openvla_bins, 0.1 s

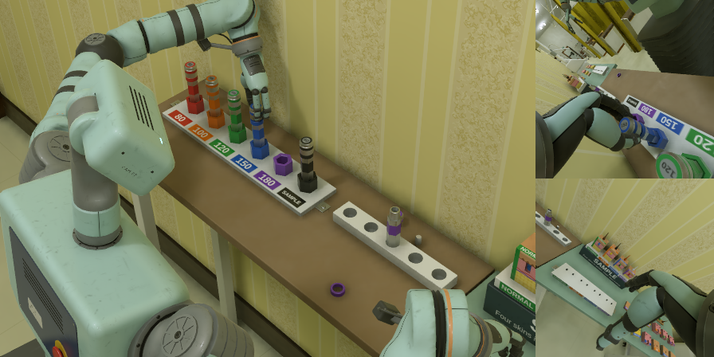R 252 234 1072, 5 74 67, 82 -41 39, 81, tips 13 -10 103, 18 89 104, 3 90 105. L -23 -138 1799, 5 74 67, -42 -59 69, 24, tips 13 -20 105, 21 -57 106, 6 -57 105. Base. Camera 1237, -5 -74 -67

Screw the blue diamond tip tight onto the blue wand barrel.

128 128 128 128 128 128 255 128 128 128 128 128 128 128 128 128 128 128 127 127 111 112 89 128 129 128 128 128 128 128 128 128 128 128 128
